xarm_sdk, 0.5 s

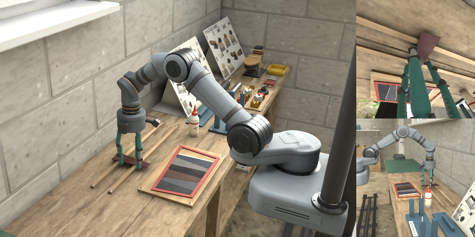R 623 15 27, -1 1 -100, 89 -45 -1, 67. Base. Camera -41 1135 855, 36 -82 -45, -91 -41 3
arm.set_servo_cartesian([622.8, 14.9, 26.6, -179.3, -0.2, 63.3])
arm.set_gripper_position(445)
base.move(0.0, 0.0, 0.0)

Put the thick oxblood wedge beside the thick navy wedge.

arm.set_servo_cartesian([622.9, 14.9, 26.9, -179.3, -0.2, 63.3])
arm.set_gripper_position(338)
